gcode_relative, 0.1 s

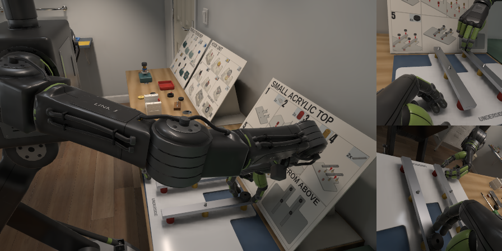R 500 -254 58, 1 3 -100, -67 74 1, 32, tips 15 23 124, 24 71 125, 6 71 125, -10 40 66, -21 39 60. L 289 -82 28, 1 -71 -70, -100 0 -1, 20, tips 15 -29 124, 24 -64 125, 6 -64 125, -10 -40 66, -21 -39 60. Base. Camera 232 -746 544, 21 86 -47, 97 -23 0

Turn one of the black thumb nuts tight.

T1 G91 G1 X0.0 Y0.0 Z0.0 A0.0 B0.0 C0.0 S27.9
T1 M100 (thumb) 0.1 3.5 1.2
T1 M100 (index) 0.4 -4.9 0.4
T1 M100 (middle) -0.1 -5.7 -0.4
T2 G91 G1 X0.0 Y0.0 Z0.0 A0.0 B0.0 C0.0 S22.3
